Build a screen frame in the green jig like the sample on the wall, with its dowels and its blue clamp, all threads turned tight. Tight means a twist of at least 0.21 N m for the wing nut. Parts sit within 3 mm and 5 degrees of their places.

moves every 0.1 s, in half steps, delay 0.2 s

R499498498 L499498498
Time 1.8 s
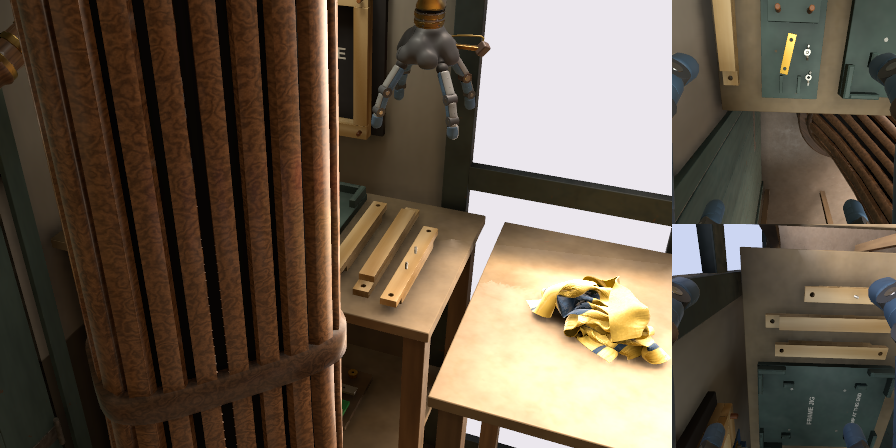C531 R544655616500600500409500459195t500390679i609500679m500609679r391500679e442579630 L381658606500600500591500541195t500610679i610500679m500390679r390500679e329624523

hold
L500498500
L502496504502502499500
L504494509504504498500e510502507
L508492514504504498500e515504509
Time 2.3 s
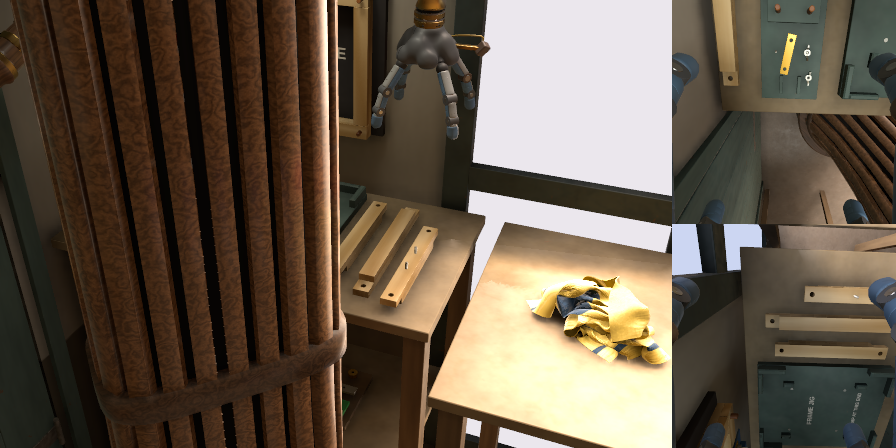C531 R544655616500600500409500459195t500390679i609500679m500609679r391500679e442579630 L381658607500600500591500541195t500610679i610500679m500390679r390500679e329624524

L510492517505504498500e516504510
L511490519506506499500e517504512
L513488523506506499500e520506515
L514486526508506499500e523506516
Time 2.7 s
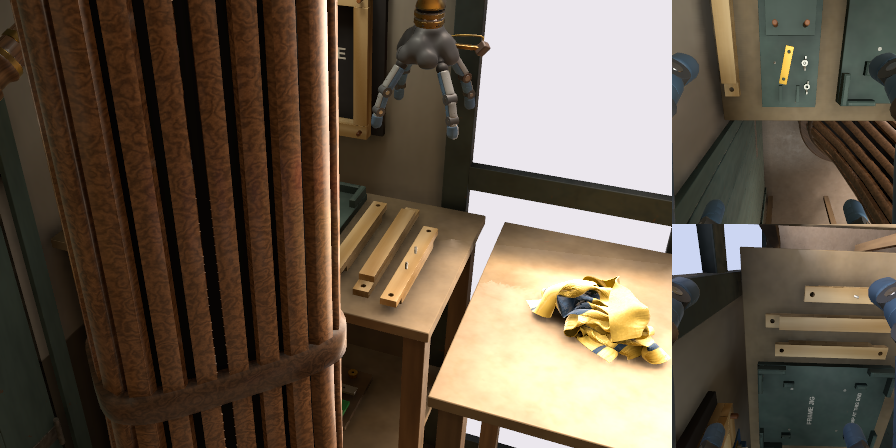C531 R544655616500600500409500459195t500390679i609500679m500609679r391500679e442579630 L383656611502600503593497537195t500610679i610500679m500390679r390500679e332625526

L515486528507508497500e526506514
L516488530507510497500e530506513
L516488530510510498500e532508512
L515488528510508498500e534510511
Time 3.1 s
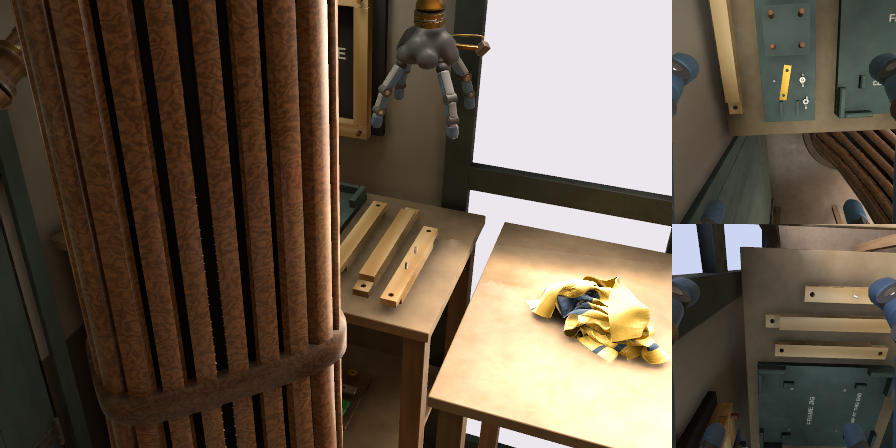C531 R544655616500600500409500459195t500390679i609500679m500609679r391500679e442579630 L386654617504600507595494532195t500610679i610500679m500390679r390500679e337626529

R500498496 L515490528508508499500e536510512
L515494528508510499500e538510511
L515496524508512499500e540510506
L514498522508512499500e541510503
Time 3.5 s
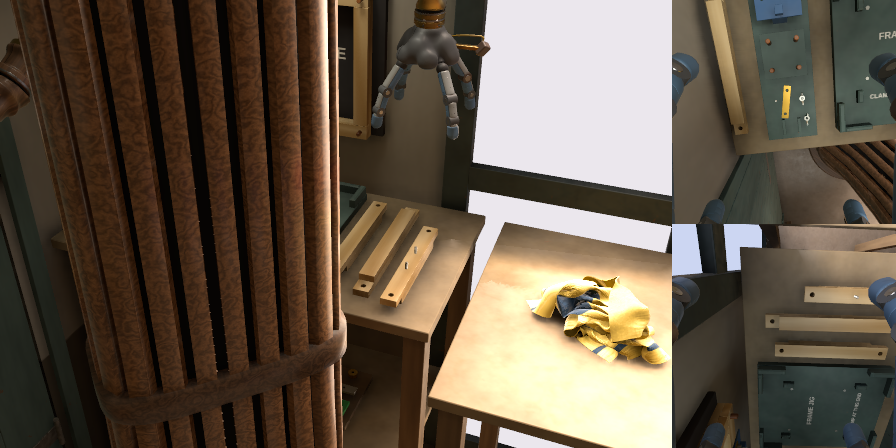C531 R544655616500600500409500459195t500390679i609500679m500609679r391500679e442579630 L390652625506599512596491525195t500610679i610500679m500390679r390500679e344628531

L513502518506510499500e542510501
L511508515504510500500e541510499
L509512511504510500500e540510497
L508516507504510500500e541512493
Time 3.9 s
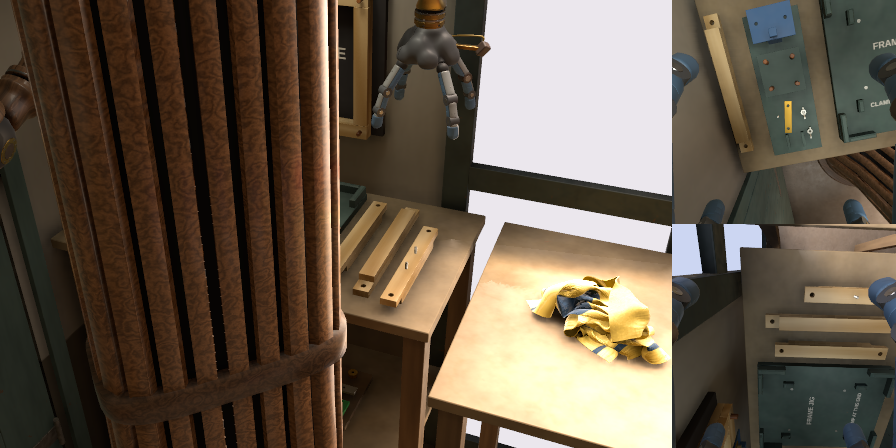C531 R544655616500600500409500459195t500390679i609500679m500609679r391500679e442579630 L393652631509598516598489515195t500610679i610500679m500390679r390500679e356631532

L503520503503512501500e540512491
L502524499501512502500e537510490
L502528495499510503500e534508489
L500532491499510503500e533508485
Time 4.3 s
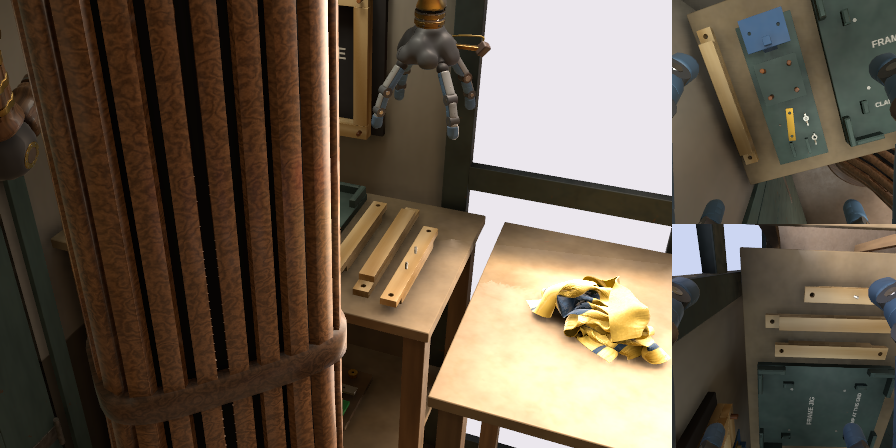C531 R544655616500600500409500459195t500390679i609500679m500609679r391500679e442579630 L395656632510598516599489507195t500610679i610500679m500390679r390500679e362633530

L496536486497512503500e532510483
L493538484498512505500e527508483
L491538480496510506500e524508480
L490538478495510504500e522506481
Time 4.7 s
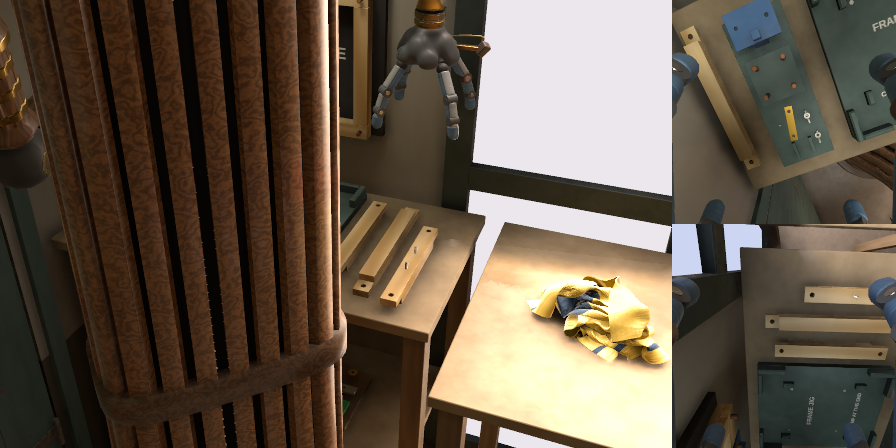C531 R544655616500600500409500459195t500390679i609500679m500609679r391500679e442579630 L394665630509599513600492497195t500610679i610500679m500390679r390500679e372635526

L489540476495510504500e520506480
L487540475495510504500e516506482
L486538474494510505500e514506483
L486534474494508507500e512506483
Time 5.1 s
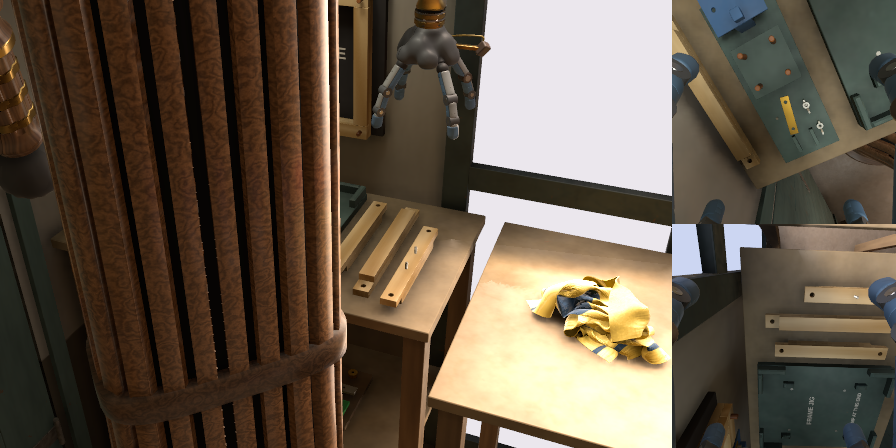C531 R544655616500600500409500459195t500390679i609500679m500609679r391500679e442579630 L392673626507599509599494490195t500610679i610500679m500390679r390500679e375637522

L486532474495508504500e509504485
L484532474495508504500e507504486
L485526476495508504500e506502489
L487522477495506504500e505502491
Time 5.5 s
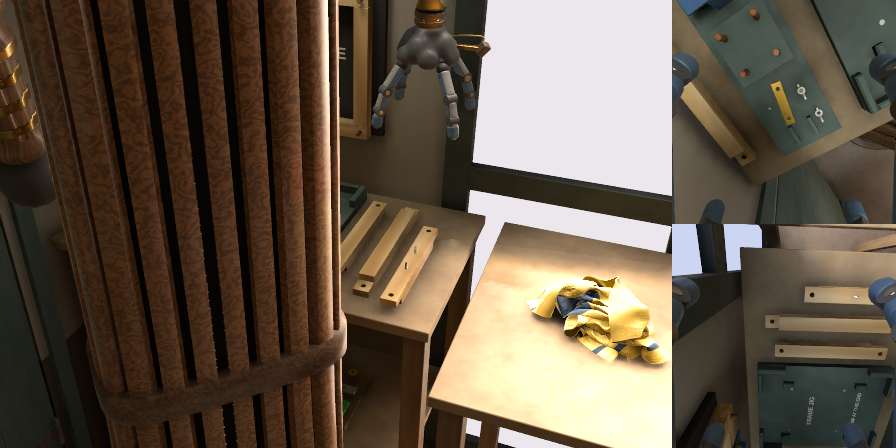C531 R544655616500600500409500459195t500390679i609500679m500609679r391500679e442579630 L389681620504600504599497484195t500610679i610500679m500390679r390500679e378638517

L489520481497504503500e503502492
L491516484497504503500e502502495
L490510487e502500499
L493508490498502501500
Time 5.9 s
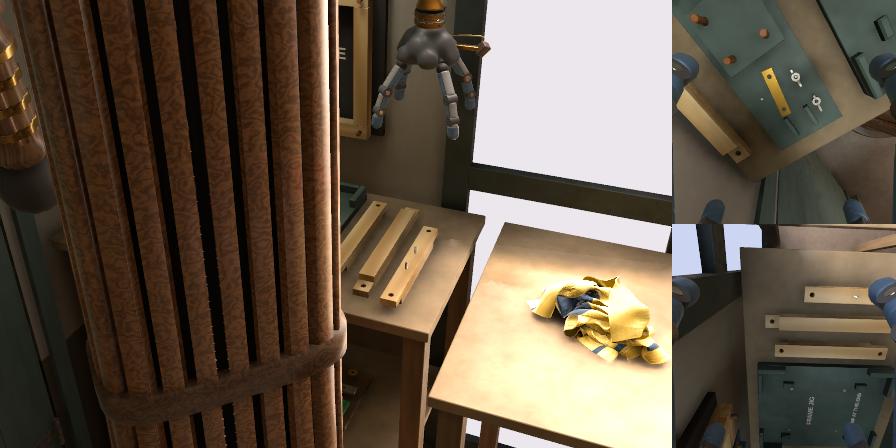C531 R544655616500600500409500459195t500390679i609500679m500609679r391500679e442579630 L386686616501600501598499479195t500610679i610500679m500390679r390500679e379639514

hold
L498500496
hold
hold
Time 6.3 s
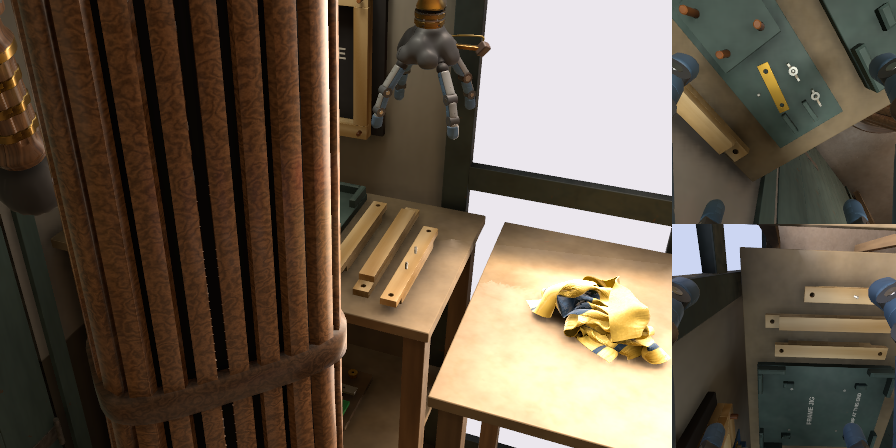C531 R544655616500600500409500459195t500390679i609500679m500609679r391500679e442579630 L385688615500600500598500478195t500610679i610500679m500390679r390500679e379639513

hold
hold
L498498496
L498498495
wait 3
B499501497
B498502490
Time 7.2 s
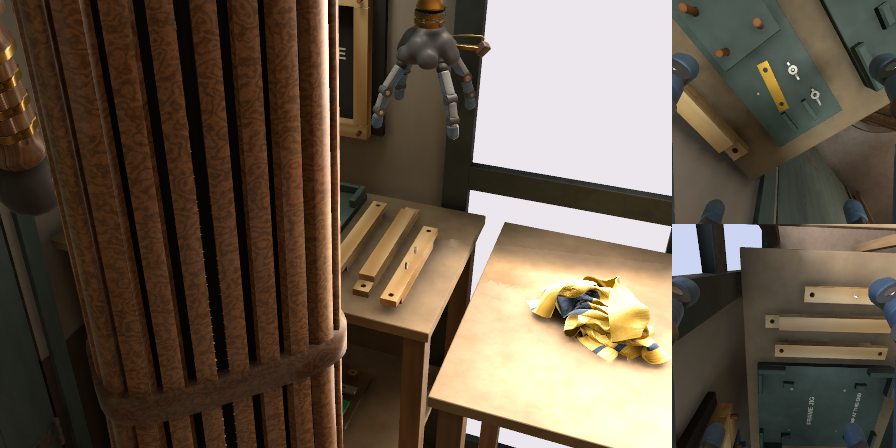C531 R544655616500600500409500459195t500390679i609500679m500609679r391500679e442579630 L385688615500600500598500478195t500610679i610500679m500390679r390500679e379639512

B496504480
B494506469
B492509460
B491510451
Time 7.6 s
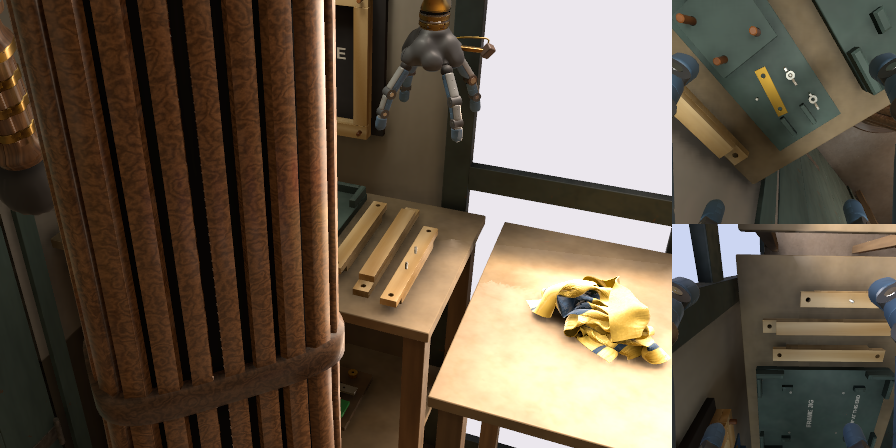C531 R547655612500600500408500462195t500390679i609500679m500609679r391500679e445579629 L388688615500600500597500475195t500610679i610500679m500390679r390500679e379639513

B490512444
B488514437
B487515431
L498498496 B487515426
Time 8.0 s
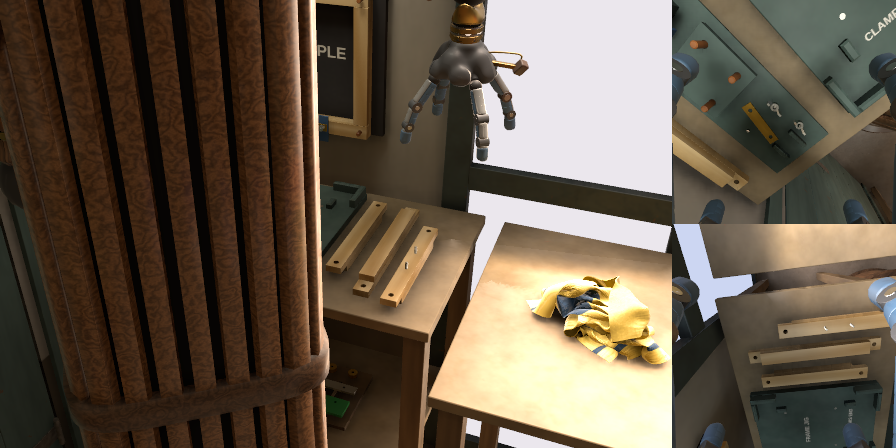C531 R560655589500600500403500476195t500390679i609500679m500609679r391500679e462579621 L403688616500600500592500461195t500610679i610500679m500390679r390500679e380639517

B486516424
B485517422
B486517421
B486517422
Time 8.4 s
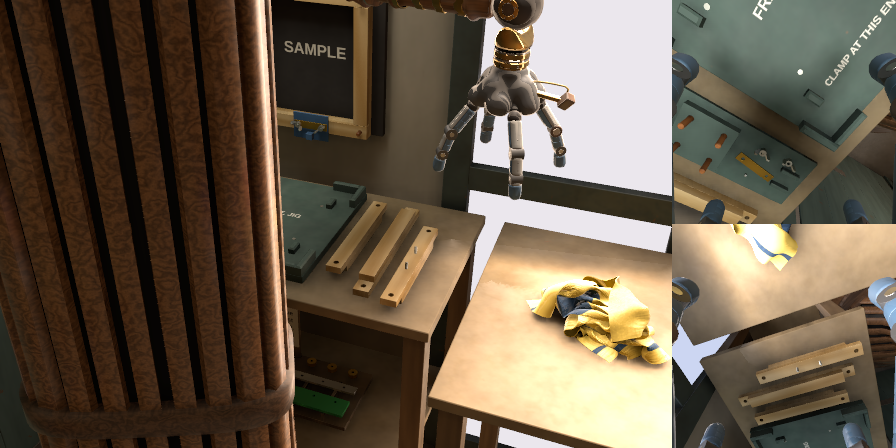C531 R573655553500600500400500498195t500390679i609500679m500609679r391500679e485579606 L426688614500600500581500442195t500610679i610500679m500390679r390500679e381639522

B486516424
B487516428
B488515433
B488513439
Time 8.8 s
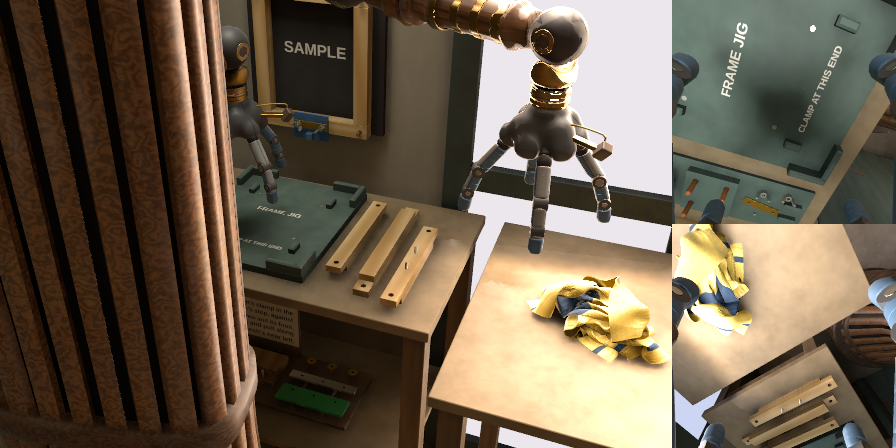C531 R578655512500600500402500522195t500390679i609500679m500609679r391500679e504579584 L450688606500600500565500424195t500610679i610500679m500390679r390500679e384639527

B490511446
B492509454
B493507463
B494506472
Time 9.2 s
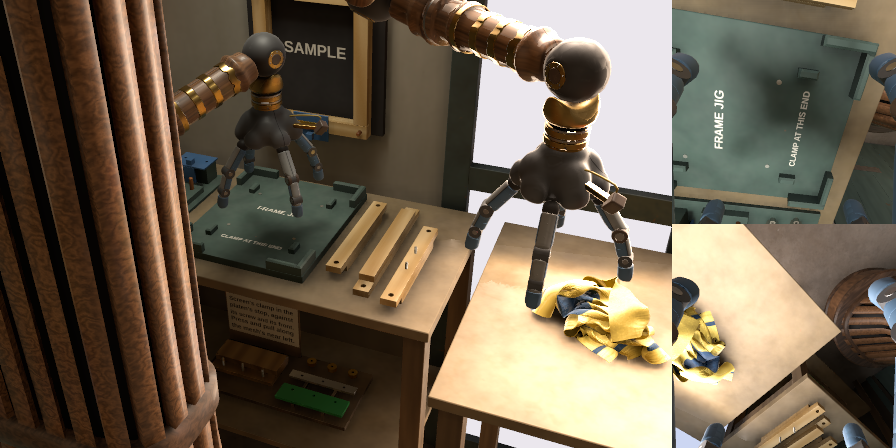C531 R575655479500600500408500540195t500390679i609500679m500609679r391500679e516579564 L466688595500600500550500413195t500610679i610500679m500390679r390500679e387639531

B496504482
hold
hold
hold
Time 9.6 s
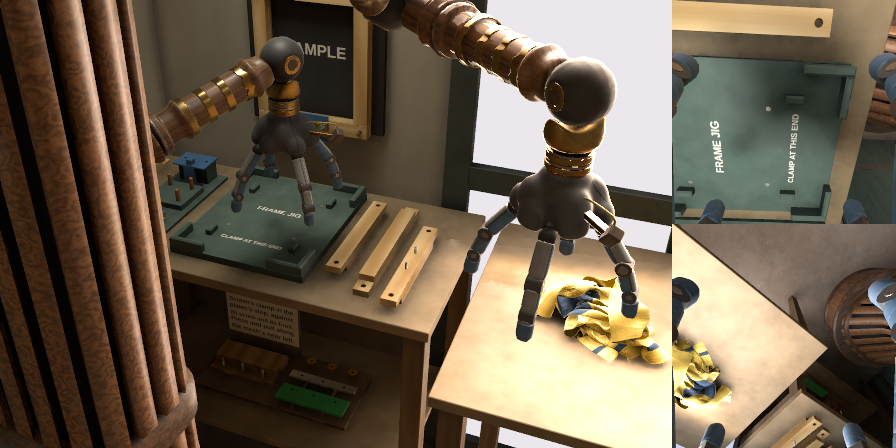C531 R571655463500600500412500548195t500390679i609500679m500609679r391500679e520579553 L474688589500600500541500409195t500610679i610500679m500390679r390500679e389639532

hold
hold
hold
R494498507500498500500t500505500i495500500m500495500r505500500 L490498502t500495500i495500500m500505500r505500500
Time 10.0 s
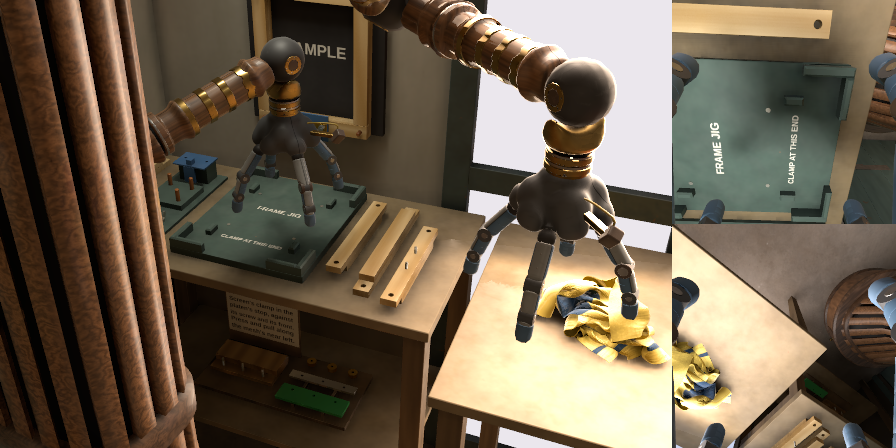C531 R571655463500600500412500548195t500390679i609500679m500609679r391500679e520579553 L474688589500600500542500409195t500610679i610500679m500390679r390500679e389639532

R489498520500496500500t500510500i490500500m500490500r510500500 L483498510501500502500t500489500i489500500m500511500r511500500
R480498542500492500500t500511500i489500500m500489500r511500500 L464500523502500504500t500488500i488500500m500512500r512500500
R474498563500488500500t500509500i489500500m500489500r511500500 L447500533502500505500t500491500i489500500m500511500r511500500
R469498576500484500500t500507500i489500500m500489500r511500500 L436498538502500505500t500494500i489500500m500511500r511500500
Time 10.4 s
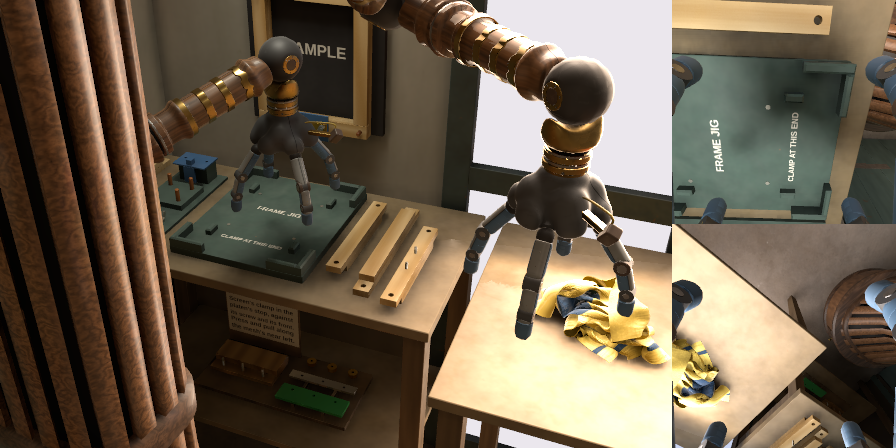C531 R570655465500600500412500547189t500396679i604500679m500604679r396500679e518578555 L472688590499600500542500409189t500604679i604500679m500396679r396500679e388639532

R467498581500482500500t500505500i489500500m500489500r511500500 L433498541503500507500t500495500i489500500m500511500r511500500
R467498581500484500500t500506500i489500500m500489500r511500500 L432500540503502507500t500495500i489500500m500511500r511500500
R468498580500484500500t500506500i489500500m500489500r511500500 L433498541503500507500t500493500i489500500m500511500r511500500
R469498582502482499500t500508500i489500500m500489500r511500500e411474521 L435498541503500507500t500492500i489500500m500511500r511500500
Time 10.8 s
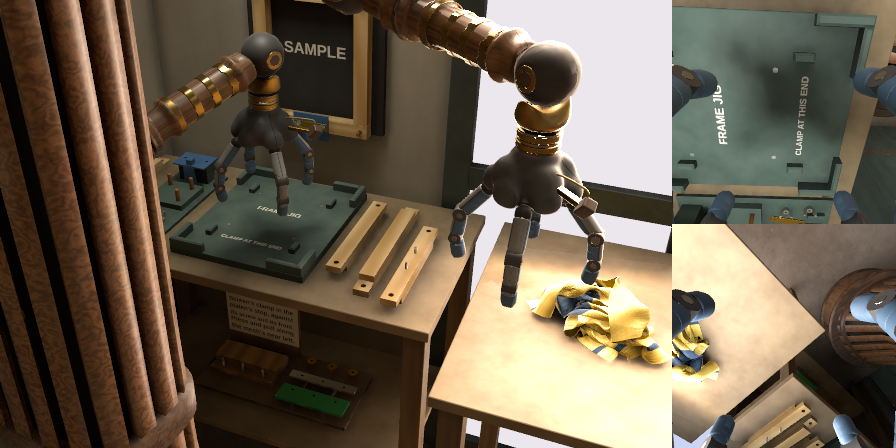C531 R564655481500600500407500536164t500406679i590500679m500590679r410500679e501574563 L460688599495600502541503409164t500594679i590500679m500410679r410500679e385640531

R469498582502482499500t500508500i489500500m500489500r511500500e412478514 L433498541504500509500t500492500i489500500m500511500r511500500
R468500580501484502500t500509500i489500500m500489500r511500500e415476512 L432500540504500509500t500491500i488500500m500512500r512500500
R468500580501484502500t500509500i489500500m500489500r511500500 L433498541503500507500t500491500i488500500m500512500r512500500
R470498579500482500500t500509500i488500500m500488500r512500500 L435498541503502507500t500491500i488500500m500512500r512500500
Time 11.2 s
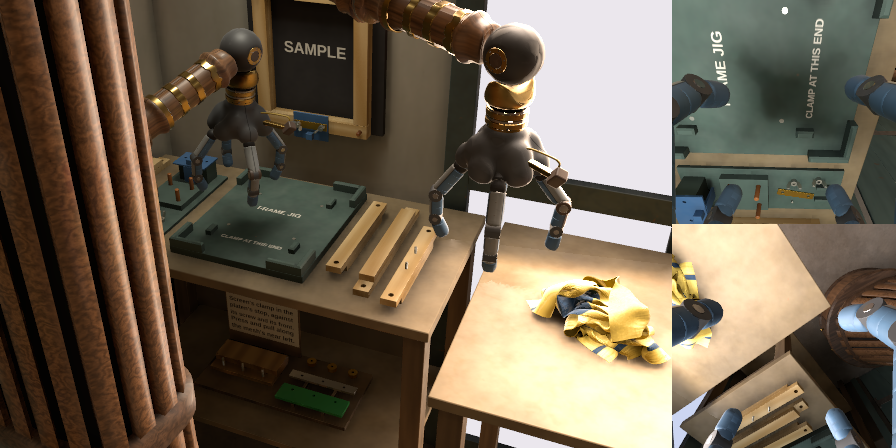C531 R558655500501600500403501524142t500415679i577500679m500577679r423500679e481568567 L445688608490599504540508409141t500584679i577500679m500423679r423500679e382640531

R468498580502482499500t500509500i488500500m500488500r512500500 L432498540504500509500t500491500i488500500m500512500r512500500
R468500580502484499500t500509500i488500500m500488500r512500500 L434500539504500509500t500491500i488500500m500512500r512500500
R470500579501484502500t500511500i488500500m500487500r513500500 L435500541503500507500t500489500i488500500m500512500r512500500
R472504579500484500500t500512500i487500500m500487500r513500500 L437498540503500507500t500488500i487500500m500513500r513500500
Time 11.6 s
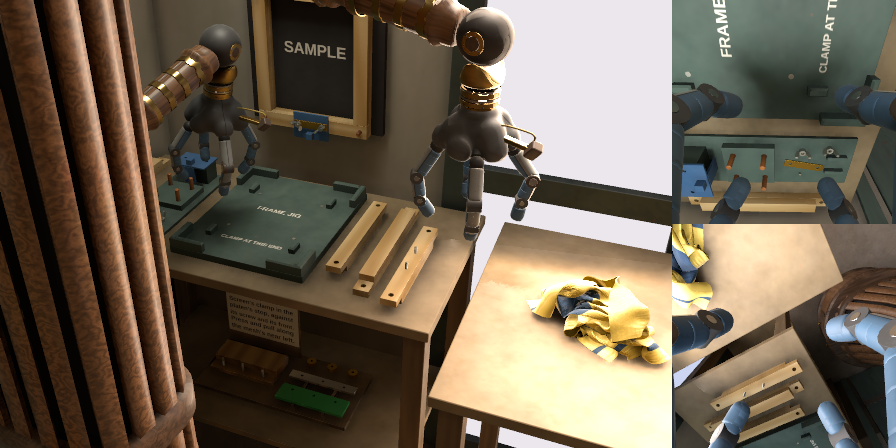C531 R551655518500600500401500511117t500427679i563500679m500563679r437500679e463562568 L430688618484599506539512409116t500573679i563500679m500437679r437500679e380640531

R471514581500484500500t500512500i487500500m500487500r513500500 L435498541504500509500t500488500i487500500m500513500r513500500
R470536579500482500500t500513500i488500500m500489500r511500500 L435498541504500509500t500487500i489500500m500511500r511500500
R471556577503482501500t500513500i494500500m500494500r506500500e461520482 L436498538503502507500t500487500i494500500m500506500r506500500
R472568574503484501500t500513499i496500499m500496499r504500499e469530481 L434498539503502507500t500487500i496500500m500504500r504500500
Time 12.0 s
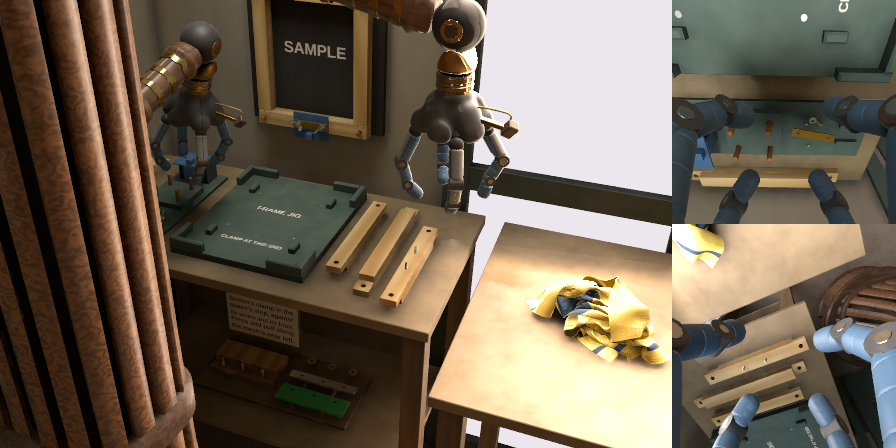C531 R544657538500600499400500497084t500443679i547500679m500547679r453500679e447558566 L413688628478597508538516409084t500557679i546500679m500454679r454500679e380640533

R474570573502486499500t500502499i495500499m500495499r505500499 L437498540506500508500t500498499i496500499m500504499r504500499
R473572572502484499500t500503498i491500497m500491497r509500497 L437498540504500509500t500496498i492500497m500508497r508500497
R473572572502484499500t500504500i499500500m500499500r501500500 L437500540504500509500t500499500i499500500m500501500r501500500
R474572573502484499500t500503500i499500500m500499500r501500500 L435504541504500509500t500495499i497500499m500503499r503500499
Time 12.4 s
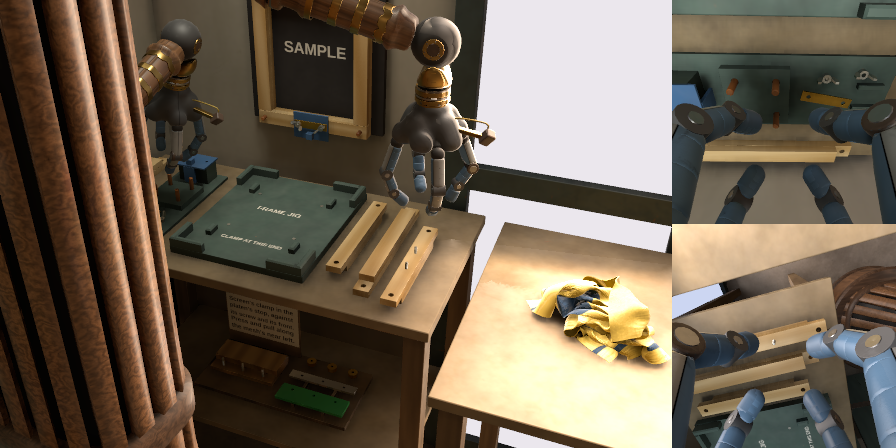C531 R538670554500600499401500486067t500455679i541500679m500541679r459500679e442563563 L401688637474596510537520409066t500545679i541500679m500459679r459500679e379640535

R474574573502484499500t500505499i496500498m500496498r504500498 L436516538503500507500t500493499i495500498m500505498r505500498
R474572573502486499500t500502501i503500501m500503501r497500501 L436536538505500506500t500499501i503500501m500497501r497500501
R473572572502486499500t500501500i501500500m500501500r499500500 L439556539505502506500t500501501i502500501m500498501r498500501
R475570571503484501500t500503499i497500499m500497499r503500499 L440566536503502507500t500501501i506500502m500494502r494500502
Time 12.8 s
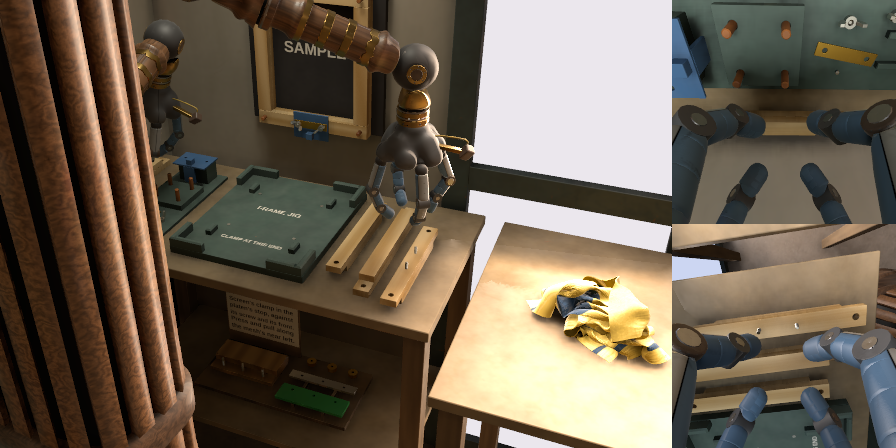C531 R532689573500600499404500472057t500459678i536500677m500536677r464500677e441571559 L384691647468594512535524410055t500540677i535500677m500465677r465500677e379639539

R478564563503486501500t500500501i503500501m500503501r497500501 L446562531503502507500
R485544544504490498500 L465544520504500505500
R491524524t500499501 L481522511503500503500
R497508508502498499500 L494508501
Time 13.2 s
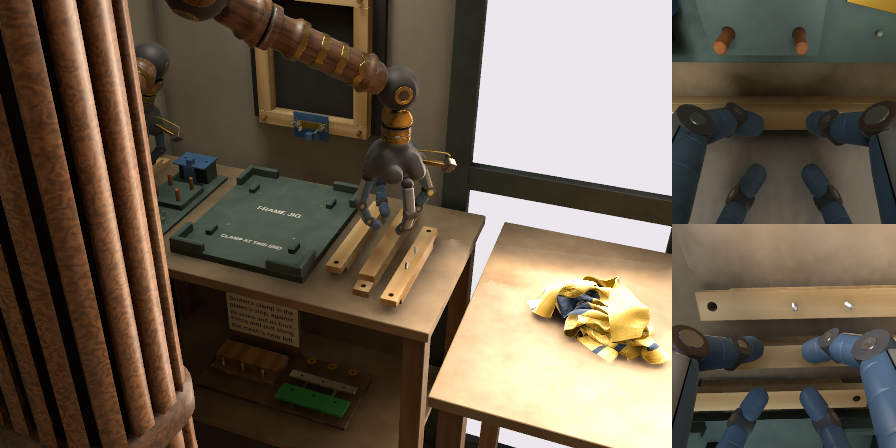C531 R527703587499600499407499463056t500461678i536500677m500536677r464500677e444576558 L372703655464592514533526410061t500541679i540500679m500460679r460500679e379638542

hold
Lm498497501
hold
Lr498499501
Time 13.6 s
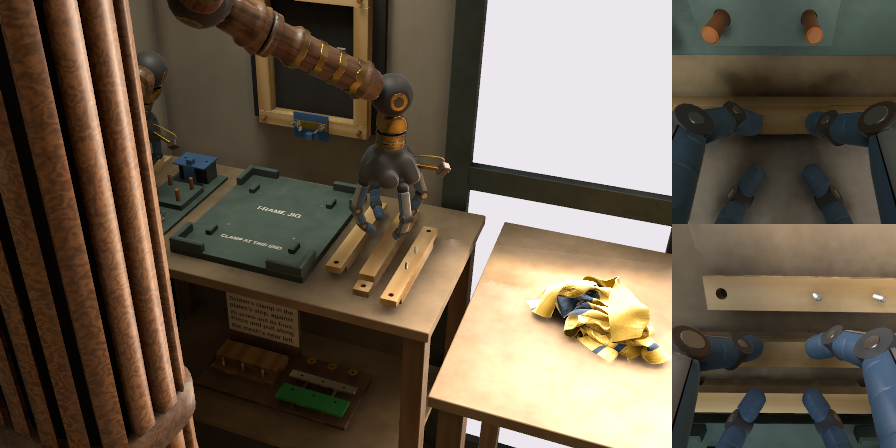C531 R525706590500600500408500461061t500460679i541500679m500541679r459500679e444578557 L370707657462591515533528410060t500541679i540500679m501461678r460501679e379638543

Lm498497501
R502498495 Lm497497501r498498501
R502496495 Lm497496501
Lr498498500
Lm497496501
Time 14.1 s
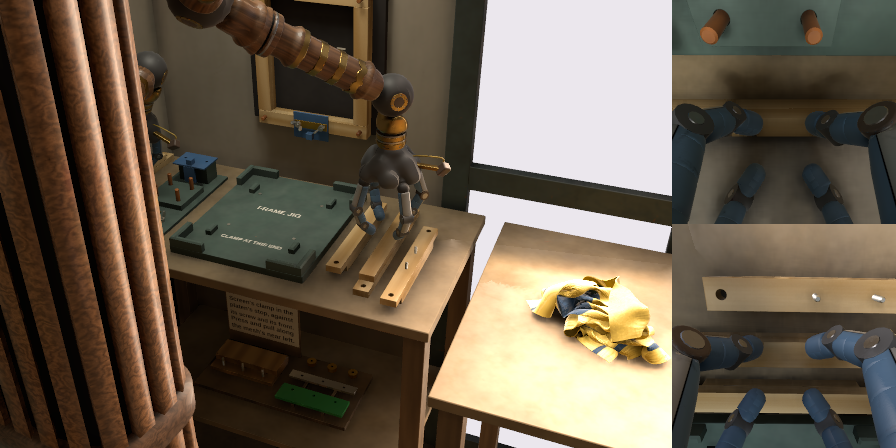C531 R526706590500600500408500461061t500460679i541500679m500541679r459500679e444578557 L370707657462591515533528410061t500541679i540500679m501460679r460501679e379638543

hold
Lm496496501r497498500
R501504497 L499500503
R500516496 L501502511503500501500
R501530493501502502500e516526493 L504508523503500503500m497495501
R502544495 L509512535502500505500r498496501
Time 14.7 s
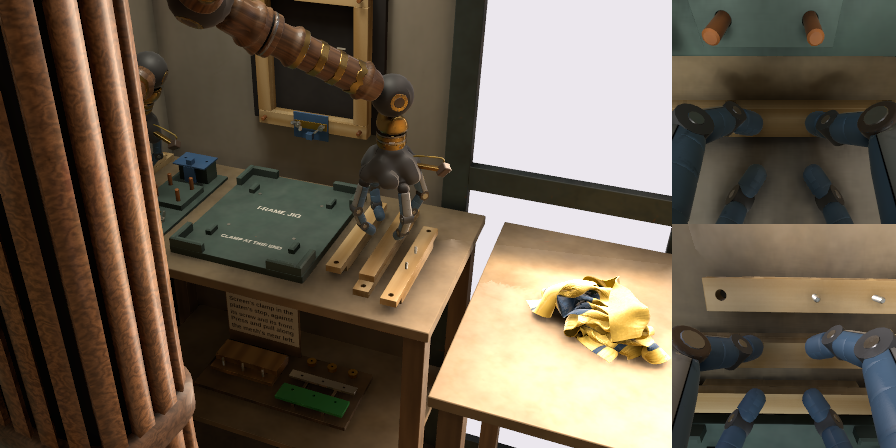C531 R526707590500600500408500461061t500460679i541500679m500541679r459500679e444578557 L370707657462591516533529410060t500541679i540500679m499461679r459501678e379638543

R501546497t500505500i494500500m500494500r506500500 L508518536502500504500m498493501
R501534497t500511500i489500500m500489500r511500500 L503522525501500502500m498492501
R499518498t500503499i496500498m500495498r504500498 L497528512m498491502r498495501
Rt500504498i492500497m500492497r508500497 L493534503
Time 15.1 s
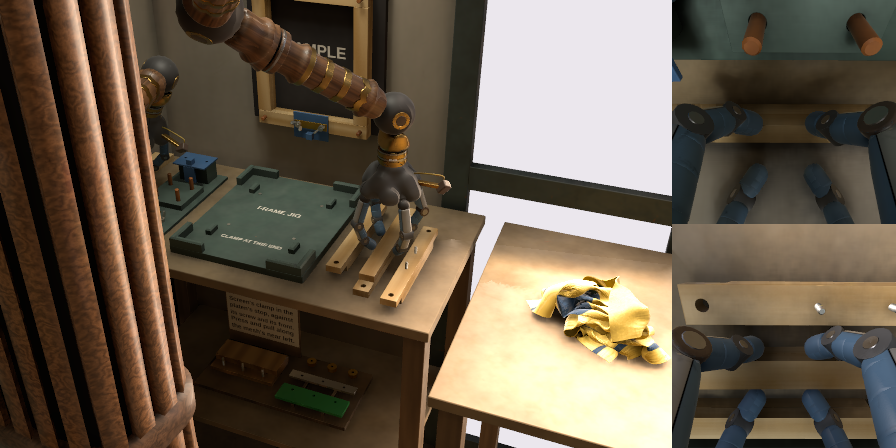C531 R526716589499600500408499462056t500462679i538500679m500538679r462500679e448584555 L373710664458589517531532411058t500541679i540500679m499463678r459502679e382637548

R498500496t500506496i491501495m501490495r510499495 L489530501m498491502r497495501
Rm501491496 L489520501m497491502
Rm502492497r508498497 L493510499498500495500
Rt500505498i493502497r507497497 L497508497495500489500r495496501
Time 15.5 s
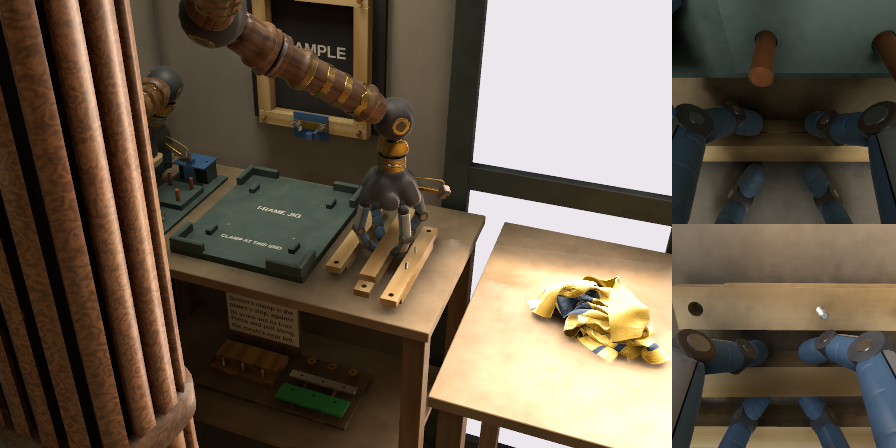C531 R526718589499600500408499462047t500466678i533499677m499533678r467501678e449586555 L373716665457589518530533411061t500541679i540500679m501460678r461500678e383636551

Rm503493497r507496497 L500504496494500483500m496493502
Ri493503497 L506502493491498476500
L507498492486498469500r496498501
L510496493483500464500m498497501r497501501
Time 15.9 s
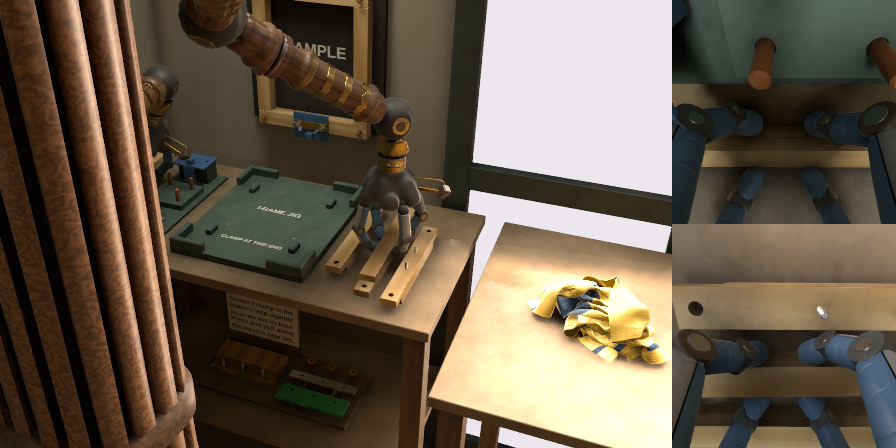C531 R526718589499600500408499462047t500466677i533499677m499533677r467501677e449586555 L374716664463592516532529410065t500540679i540500679m499456679r459497679e383636550

L512494492483500462500m500499501
Ri493504498m504494498r507495497 L515494489483500462500m501501501r500503501
L513500490487500466500m503503500
L507508492490500478500m504504499r502504500
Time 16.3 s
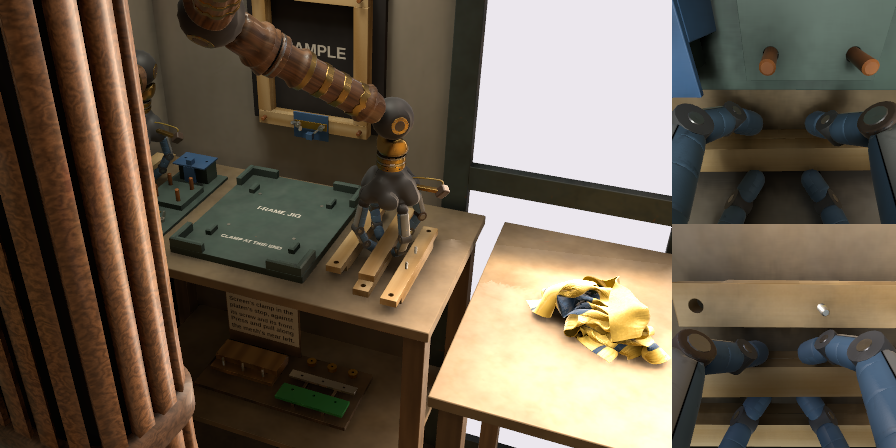C531 R525718589500600500408500462047t500466678i533499677m499533677r467501677e449586555 L377715663486599506537511408068t500540679i540500679m495453680r456495679e382635554

L504516494492498486500t500495500i495500500r501505500
Ri493504497m504493497r507494497 L500522496t500489500i489500500m503502499r501504499
L499510498t500498499i497500499m501506498r506502498
Lt500496498i492500497m501513496r514500496
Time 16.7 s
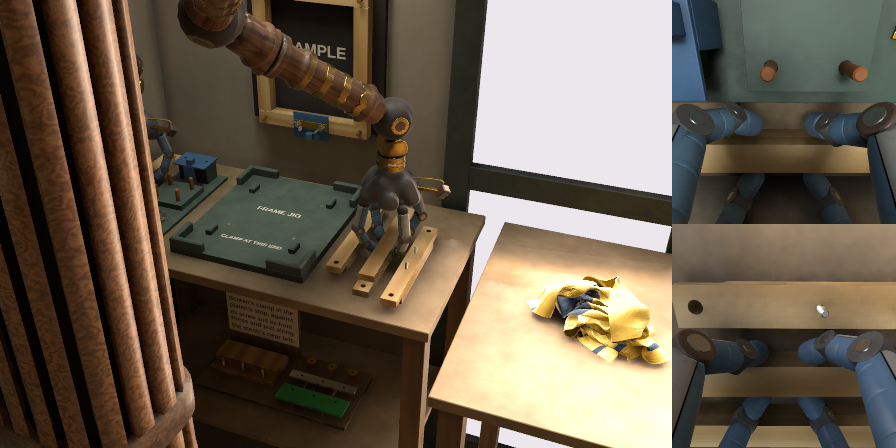C531 R526718589500600500408500462047t500466678i533499678m499533678r467501677e449586555 L379717662500600500538500408062t500538679i539500679m499456680r457499680e381634557

Lt500495497i490500495m500518495r518500495
hold
Rm505494497r507493497 Lt500494498m501509498r509501498
Lt500494498i491498497m503507498r507503498
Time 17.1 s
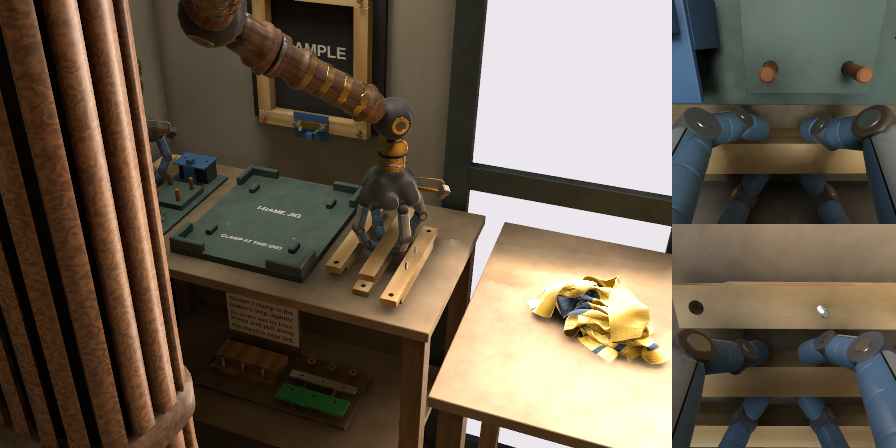C531 R526718589500600500408500462047t500466678i533499678m499533677r467501677e449586555 L378718662500600500538500408047t500533678i532501677m499466677r467498677e381634558

Lr507504498
L504496498m504506497
Li492497496r507505497
Rt500506497i493505497m506494498
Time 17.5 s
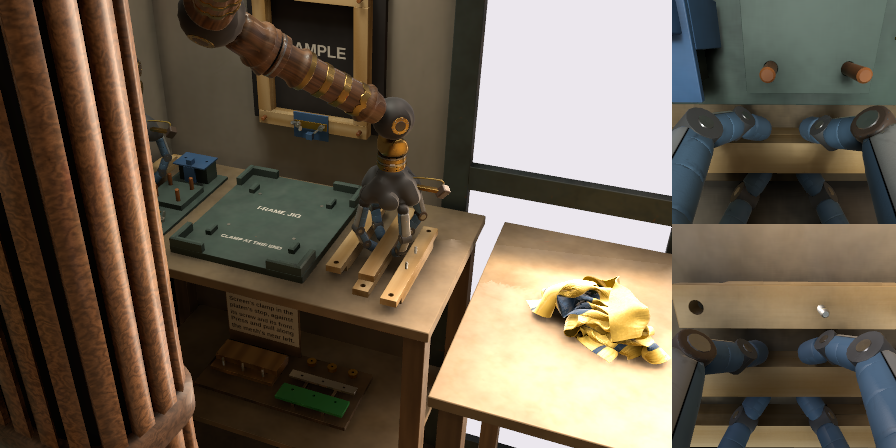C531 R526718589500600500408500462047t500466678i533499678m499533677r467500677e449586555 L379718662500600500538500408046t500533678i532502677m498467677r467498678e381634558

hold
hold
R501490497 L501488497i492496497m505506498r507506497
R499478498 L503478497
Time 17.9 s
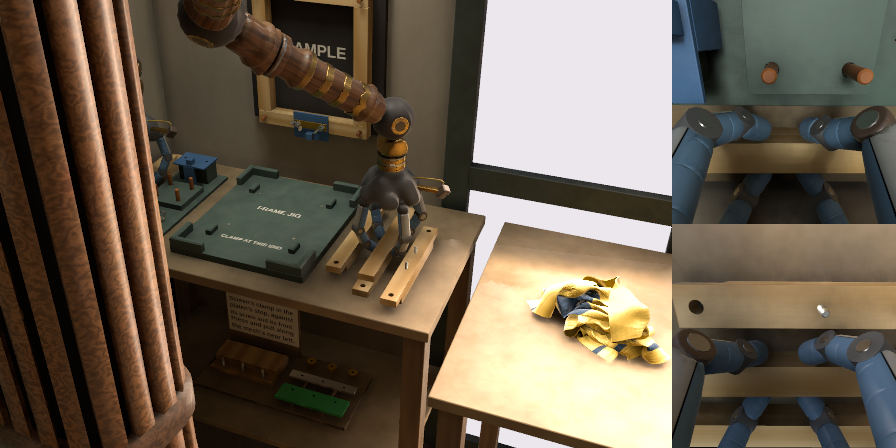C531 R526718589500600500408500462047t500466677i533499678m499533677r467500677e449586555 L379718662500600500538499408046t500533678i532502677m498467677r467498677e381634558

R488454503 L504458494m506506498r507507497
R474438510 L509436491
R446438522m507494497 L528424480
R423454533 L549426469
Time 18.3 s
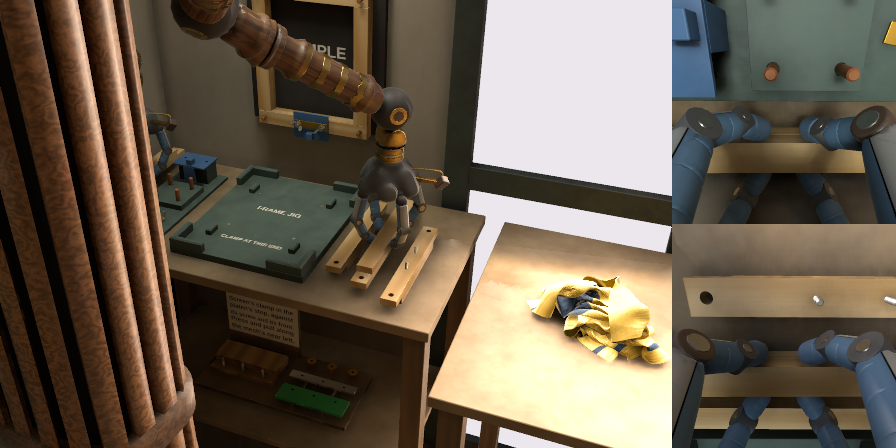C531 R524711590499600500408500462047t500466677i533499678m499533678r467500677e446582556 L379711662500600500538500408046t500533678i532502677m499467677r467499677e381634557

R410474539 L569436458
R408490540 L579450451t500493497i491495496m506506498r507508497
R411500541 L586472448
R418502537e471498485 L590488448
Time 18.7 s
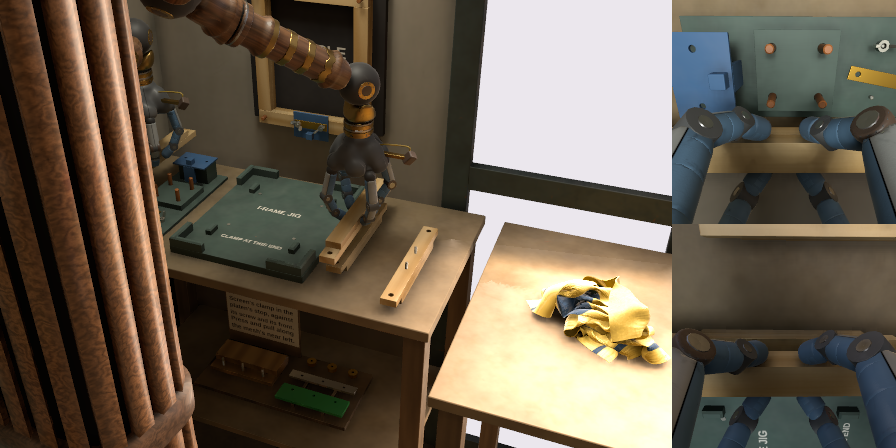C531 R507703598500600500408500462047t500466677i533499678m499533677r467500677e433574555 L391696655500600500538500408046t500533678i532502677m499467677r467499677e382636552

R443508524e483508488 L590498446
R468514512 L588500447m507506497r506507497
R488510503 L587508445
L588518447
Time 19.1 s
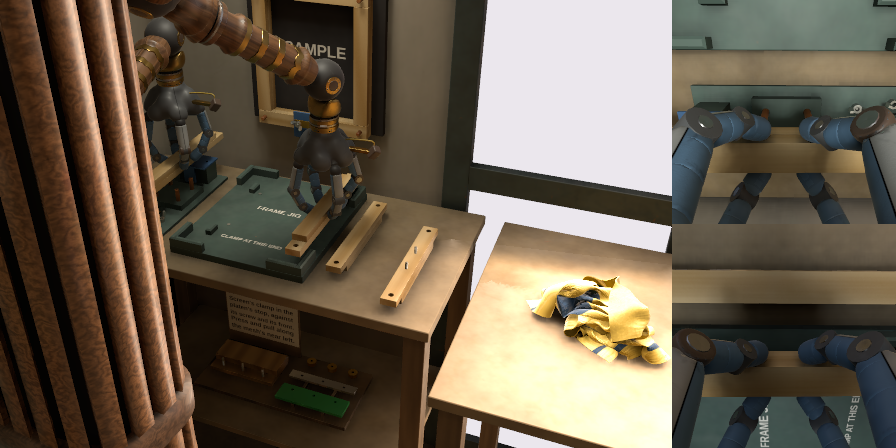C531 R492704605500600500408500462047t500466677i533499678m499533677r467500677e426572552 L410694644500600500538500408046t500533678i532502677m499467678r467499678e383638544

L581536450
L570548457
L549538469
L527522481
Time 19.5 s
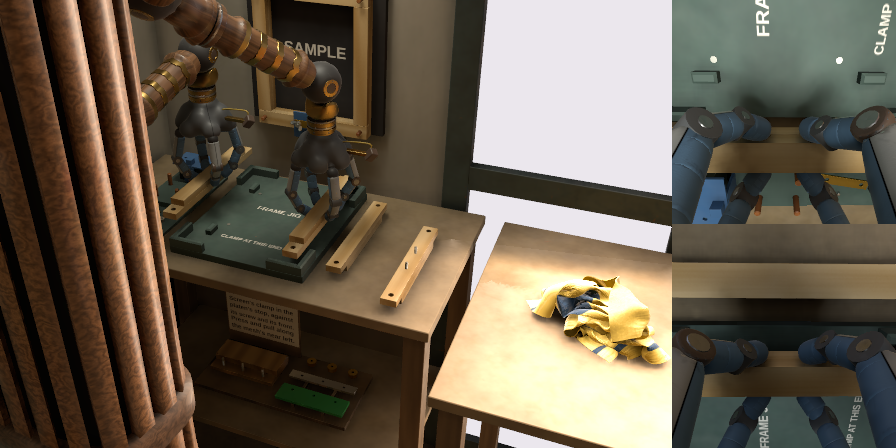C531 R491705606500600500408500462047t500466677i533499678m499533677r467500677e426573551 L431702632500600500538500408046t500533678i532502677m499467677r467499677e384639539

L511508491
hold
hold
R501504497500502500500i493506497 L501502497
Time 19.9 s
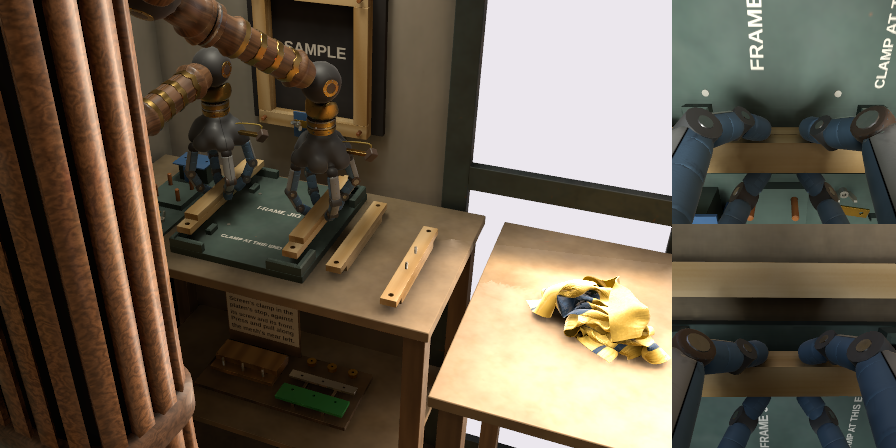C531 R491705606500600500408500462047t500466677i533499678m499533677r467500677e426573551 L434705630500600500538500408046t500533678i532502677m499467677r467499677e384639538

R501510497 L501510497i491494496
R501514497 L501514497
R501516497 L501516497
R501518497 L501518497
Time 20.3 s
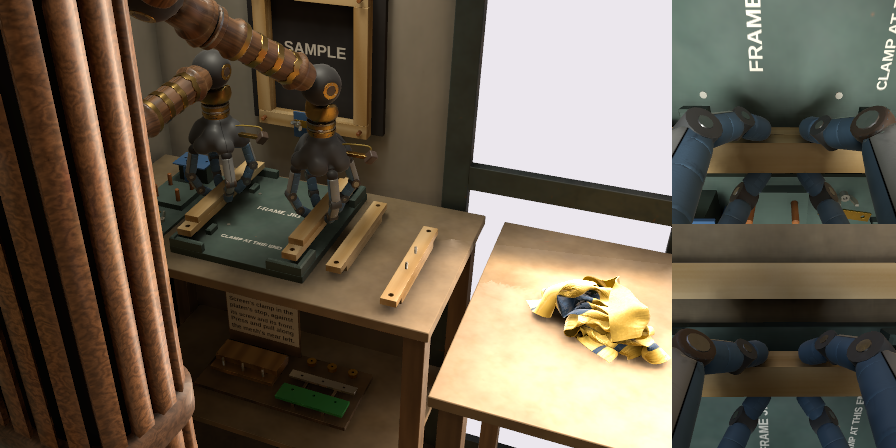C531 R491708606500600500407499462047t500466677i533499678m499533677r467501677e427575551 L434708630500600499538499408046t500533678i532501677m499467677r467499677e384639538

R501520497 L501518497
R503518497 L499516498
R501518497t500504498i494504497m504495498r505496498 L499516498t500495498i493496497m504505498r504504499
R501510497t500501499i498502499m502498499r502498499 L499508498t500499499i498499499m502502499r502502499
